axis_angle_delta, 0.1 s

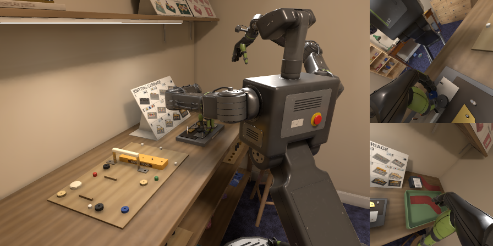R 562 -178 385, 0 0 -100, 100 0 0, 96, tips 15 -12 123, 21 106 124, 4 106 125, -13 107 122, -28 104 102. L 463 83 49, 0 0 -100, 96 29 0, 17, tips 15 -30 124, 24 -60 125, 6 -63 125, -10 -42 57, -22 -41 52. Base. Camera -605 660 574, 85 -37 -37, -40 -92 -1

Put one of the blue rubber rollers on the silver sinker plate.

right position: 0.0 0.0 0.0; rotation: -0.68 0.73 0.04 0.1; thumb: 0.0 0.0 0.0
left position: 0.0 0.0 -0.1; gripper: 0.2; thumb: 0.1 -0.3 0.0; index: 0.0 0.1 0.0; middle: 0.0 0.3 -0.1; ring: 0.0 0.0 0.0; little: 0.1 0.1 0.1
base: 0.0 0.0 0.0
